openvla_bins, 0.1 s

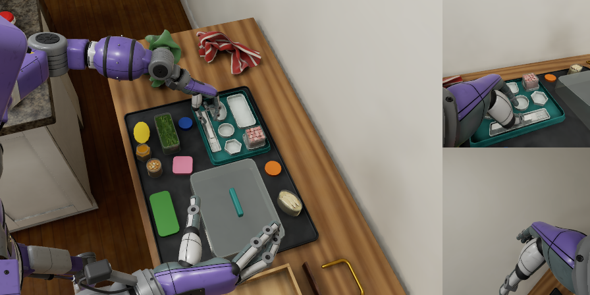R 17 97 552, 37 -70 61, 93 29 -23, 96, tips 15 -12 123, 21 106 124, 4 106 125, -13 107 122. L -36 -88 1194, 14 85 50, -93 28 -22, 9, tips 15 -30 124, 15 -65 126, 6 -43 71, -10 -40 65. Base. Camera 1897, 4 -53 -85

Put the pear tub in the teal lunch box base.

128 128 128 128 128 128 255 128 128 128 128 128 128 128 128 128 128 128 128 128 125 124 128 128 128 25 128 128 128 128 128 128 128 128 129 128 128 129 128 128 128
